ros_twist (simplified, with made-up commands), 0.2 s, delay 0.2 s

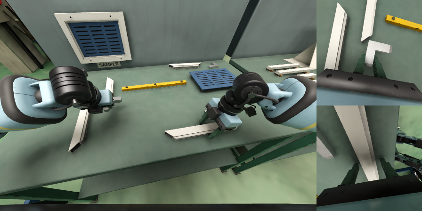R 439 -198 22, -4 25 -97, -98 -18 0, 64. L 518 223 71, 49 9 -87, 18 -98 0, 23. Base. Head 0 47. Camera 212 0 403, 68 0 -73, 0 -100 0

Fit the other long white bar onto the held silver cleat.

right_twist: {linear: {x: 0.000, y: -0.001, z: -0.002}, angular: {x: 0.02, y: 0.00, z: 0.00}}
right_gripper: {position: 0.064}
left_twist: {linear: {x: 0.000, y: 0.000, z: 0.000}, angular: {x: 0.00, y: 0.00, z: 0.00}}
left_gripper: {position: 0.013}
cmd_vel: {linear: {x: 0.000, y: 0.000}, angular: {z: 0.00}}
head: {pan: 0.00, tilt: 0.00}
